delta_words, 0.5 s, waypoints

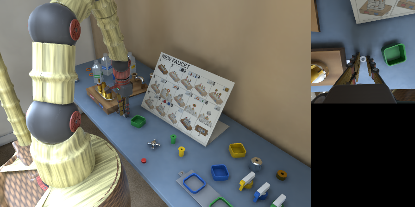R -153 789 1012, 0 100 0, 61 0 -79, 20. Base. Camera 809, 0 59 81, 100 0 0

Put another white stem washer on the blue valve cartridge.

R left 9 up 58 away 9 tipaway 0 close 10 B500500500
